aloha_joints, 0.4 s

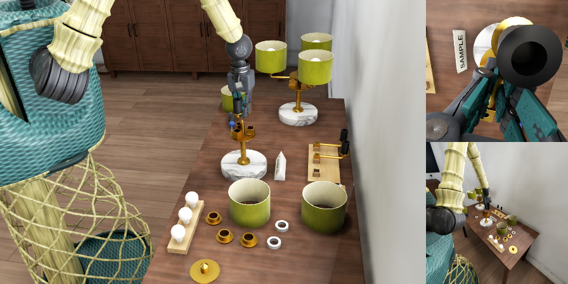R joints 146 -1 -9 122 16 -23 121, 620 -289 275, 3 0 -100, -61 79 -2, 9. Torso joints 689. Base. Camera 0 -1370 937, 35 77 -53, 89 -46 -7
[2.546, -0.024, -0.160, 2.135, 0.282, -0.403, 2.109, 0.08, 0.689, 0.000, 0.000, 0.000]

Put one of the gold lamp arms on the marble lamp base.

[2.565, -0.104, -0.137, 2.225, 0.436, -0.367, 2.309, 0.00, 0.689, 0.000, 0.000, 0.000]
